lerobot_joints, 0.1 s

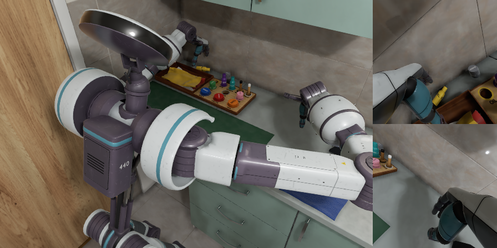R joints 102 71 -89 110 -120 56 -136, 716 -371 112, 0 0 -100, 100 7 0, 40, tips 21 28 153, 30 88 154, 6 88 155. L joints 72 29 -25 76 30 -80 10, 928 334 123, 2 8 -100, -100 4 -2, 80, tips 22 10 153, 21 -126 154, 8 -54 93. Torso joints 502. Base. Camera -392 -560 1004, 59 46 -66, 58 -81 -5
{"right_j1.pos": 101.6, "right_j2.pos": 70.6, "right_j3.pos": -89.3, "right_j4.pos": 109.8, "right_j5.pos": -120.1, "right_j6.pos": 55.5, "right_j7.pos": -135.7, "right_grip.pos": 34, "right_thumb_x.pos": 21.0, "right_thumb_y.pos": 27.8, "right_thumb_z.pos": 153.4, "right_index_x.pos": 30.4, "right_index_y.pos": 88.0, "right_index_z.pos": 154.4, "right_middle_x.pos": 5.6, "right_middle_y.pos": 88.3, "right_middle_z.pos": 154.7, "left_j1.pos": 72.3, "left_j2.pos": 28.7, "left_j3.pos": -25.3, "left_j4.pos": 75.5, "left_j5.pos": 30.0, "left_j6.pos": -79.6, "left_j7.pos": 10.2, "left_grip.pos": 67, "left_thumb_x.pos": 21.6, "left_thumb_y.pos": 10.1, "left_thumb_z.pos": 152.7, "left_index_x.pos": 21.1, "left_index_y.pos": -126.0, "left_index_z.pos": 153.6, "left_middle_x.pos": 8.4, "left_middle_y.pos": -54.0, "left_middle_z.pos": 93.3, "t1.pos": 502.2, "forward.pos": 0.0, "left.pos": 0.0, "turn_left.pos": 0.0}

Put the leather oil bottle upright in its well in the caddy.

{"right_j1.pos": 101.6, "right_j2.pos": 70.6, "right_j3.pos": -89.3, "right_j4.pos": 109.8, "right_j5.pos": -120.1, "right_j6.pos": 55.5, "right_j7.pos": -135.7, "right_grip.pos": 34, "right_thumb_x.pos": 21.0, "right_thumb_y.pos": 27.9, "right_thumb_z.pos": 153.4, "right_index_x.pos": 30.3, "right_index_y.pos": 88.0, "right_index_z.pos": 154.3, "right_middle_x.pos": 5.6, "right_middle_y.pos": 88.3, "right_middle_z.pos": 154.7, "left_j1.pos": 72.8, "left_j2.pos": 29.4, "left_j3.pos": -26.0, "left_j4.pos": 74.7, "left_j5.pos": 33.5, "left_j6.pos": -78.1, "left_j7.pos": 2.8, "left_grip.pos": 66, "left_thumb_x.pos": 21.6, "left_thumb_y.pos": 9.4, "left_thumb_z.pos": 153.7, "left_index_x.pos": 22.1, "left_index_y.pos": -124.8, "left_index_z.pos": 154.6, "left_middle_x.pos": 8.4, "left_middle_y.pos": -54.0, "left_middle_z.pos": 93.2, "t1.pos": 502.1, "forward.pos": -0.1, "left.pos": 0.0, "turn_left.pos": 0.0}
